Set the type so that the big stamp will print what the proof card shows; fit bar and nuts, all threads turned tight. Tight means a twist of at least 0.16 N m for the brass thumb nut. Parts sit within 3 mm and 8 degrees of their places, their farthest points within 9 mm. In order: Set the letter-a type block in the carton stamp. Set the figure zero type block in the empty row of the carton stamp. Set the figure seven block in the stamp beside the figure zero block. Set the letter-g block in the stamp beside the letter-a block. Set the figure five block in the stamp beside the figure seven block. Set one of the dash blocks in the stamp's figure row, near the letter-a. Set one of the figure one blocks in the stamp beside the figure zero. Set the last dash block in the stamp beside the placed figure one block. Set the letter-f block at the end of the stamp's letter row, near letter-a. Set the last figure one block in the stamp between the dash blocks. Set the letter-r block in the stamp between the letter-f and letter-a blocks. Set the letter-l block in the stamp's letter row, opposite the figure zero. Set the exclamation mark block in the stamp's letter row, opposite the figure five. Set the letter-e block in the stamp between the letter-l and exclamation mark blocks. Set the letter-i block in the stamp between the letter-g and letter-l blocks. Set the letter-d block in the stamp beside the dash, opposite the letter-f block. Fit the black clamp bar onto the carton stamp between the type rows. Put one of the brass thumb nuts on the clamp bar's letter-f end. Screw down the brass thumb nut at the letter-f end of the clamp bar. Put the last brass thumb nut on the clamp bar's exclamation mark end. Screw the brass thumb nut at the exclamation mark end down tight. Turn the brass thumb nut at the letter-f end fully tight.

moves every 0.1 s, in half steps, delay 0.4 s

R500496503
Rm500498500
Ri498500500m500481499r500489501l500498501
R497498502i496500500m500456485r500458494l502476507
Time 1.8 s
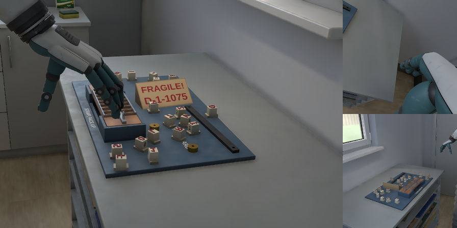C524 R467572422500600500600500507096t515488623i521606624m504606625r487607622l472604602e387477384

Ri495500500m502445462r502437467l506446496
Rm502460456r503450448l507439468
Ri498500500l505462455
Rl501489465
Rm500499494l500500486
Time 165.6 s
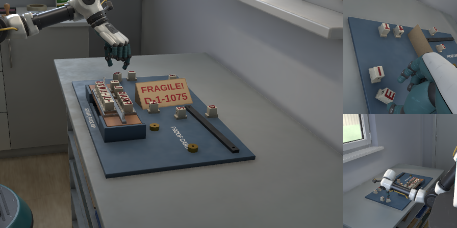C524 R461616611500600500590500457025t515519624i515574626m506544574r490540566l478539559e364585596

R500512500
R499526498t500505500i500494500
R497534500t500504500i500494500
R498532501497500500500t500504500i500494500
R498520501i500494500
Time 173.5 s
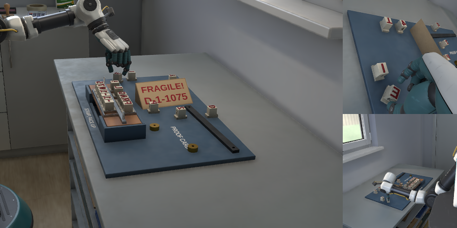C524 R461622611500600500589500455021t515522625i515572625m506543574r490540566l478539559e364586596

Rt500505500i500496500
Rt500505500i500496500
Rt500502499i500498499
Rt500507498i501493498m500500499r500500499l501501499
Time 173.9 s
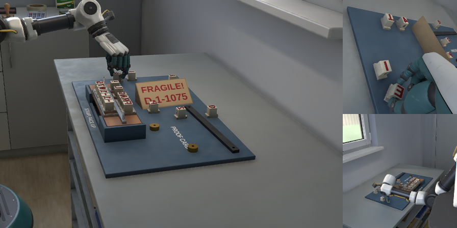C524 R461624611500600500589500454012t515528625i515567625m507543574r490540566l478539559e364586596

Rt501512496i502487496m500500497r500500497l501501497
Rt501514495i502487496
Ri502487496m500500497r500500497l501500497
Rm500500497r500500497
Rt501513496m500500497l500500498
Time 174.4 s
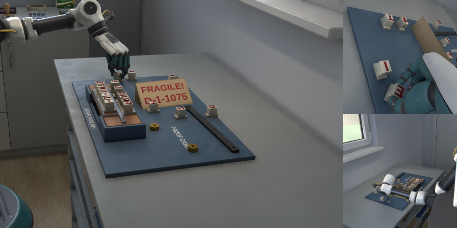C524 R461624611500600500589500454009t515530625i515565625m507543574r490540565l478539559e364586596

R497486500m500500497r500501497l500500498
R497468500
R497440500m500500497r500501497l500501498
R499414498502498499500
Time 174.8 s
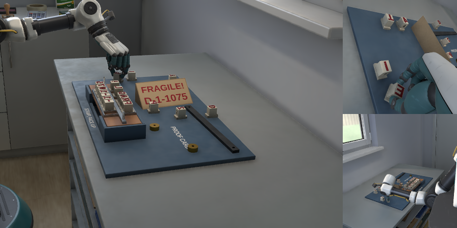C524 R461624611500600500589500454008t515531624i516565625m507543569r490540561l479539555e364586596

R499406486502492499500m500500497r500501498l500501498
R503414462500484500500
R505438432500472503500
R510462403500460500500m500501499r500501499l500501499
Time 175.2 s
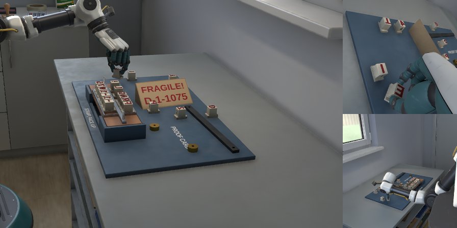C524 R461619611500600500589500454008t515531624i516565625m507544566r490541559l479540553e364585596

R510480383500452500500
R510490377500448500500
R510494380500448500500
R509496386500448500500
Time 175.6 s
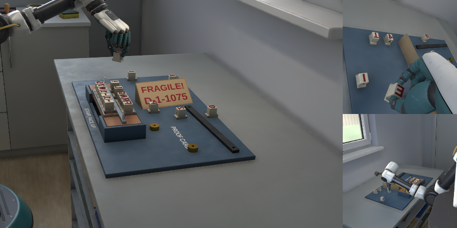C524 R462603604500600500593500463008t515531624i516565625m507544564r490542557l478541551e368585590

R507500393500452500500
R507504403502456499500
R505516422503466500500
R503528452503480500500
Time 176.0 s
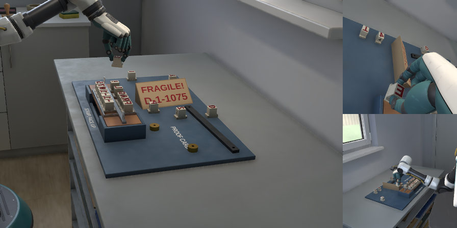C524 R465601578500600500600500501008t515531624i516565625m507545563r490542556l478542550e370579545

R501538479
R500538497500498500500
R498528501
R498512501
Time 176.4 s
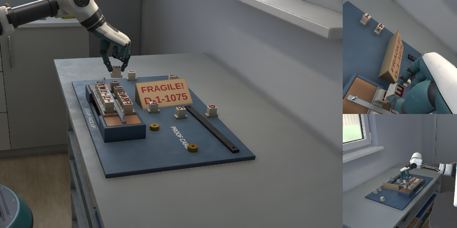C524 R466603561500600500596500526008t515531624i516565625m507545563r490542556l478542550e368565524

R498502501
hold
hold
hold
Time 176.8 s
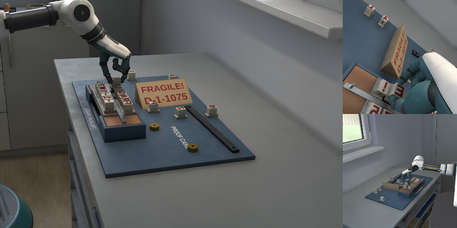C524 R466610558500600500595500530008t515531624i516565625m507545563r490542556l478542550e367566524

R501498502
R503500500500502500500
R502504499
R500506500
R498508501
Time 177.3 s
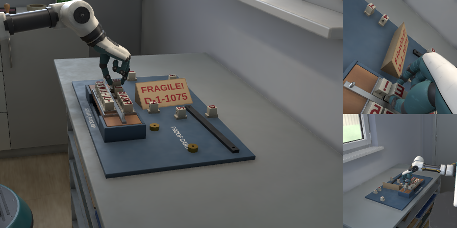C524 R466611558500600500595500530008t515531624i516565625m507545563r490542556l478542550e367567525

R497508502
R497506502
hold
hold
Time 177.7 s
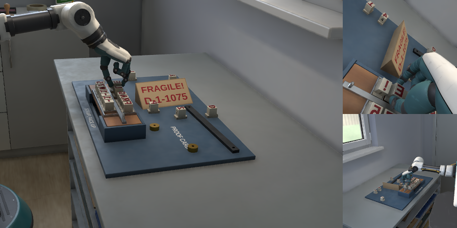C524 R466613558500600500596500529008t515531624i516565625m507545563r490542556l478542550e367568525

hold
R501496502t501507498i501492498
Rt500501500i500499500
Rt500498500i500502500
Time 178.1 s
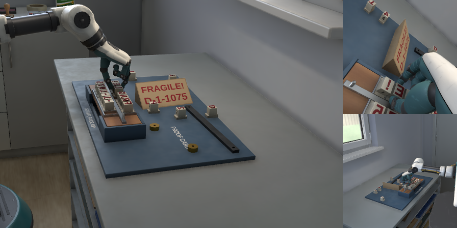C524 R466614558500600500596500529008t515531624i516565625m507545563r490542556l478542550e366569526

Rt500498500i500503500
R498496501
R498492501
R498478501i500499500
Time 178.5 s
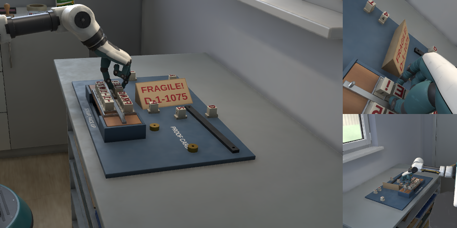C524 R467614558500600500596500529010t515530624i516565625m507545563r490542556l478542550e367569527

R498464501i500499500
R500456503
R500460503499500498500t500498500m500499502r500499502l500499501
R497472502t500497500i500501500m500499506r500499504l500499503
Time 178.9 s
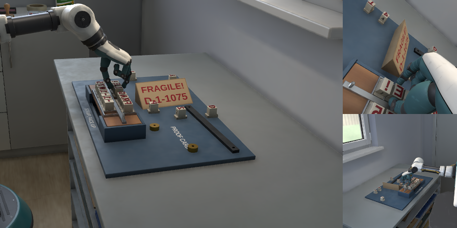C524 R467613558500600500596500529013t515528624i516567625m507545563r490542556l478542550e367568526

Ri500502500l501498506
R498496501m500500506r500499506l501499504
Rt500499500m499500506r500499505
Ri499500500m500500502r500499505l500500502
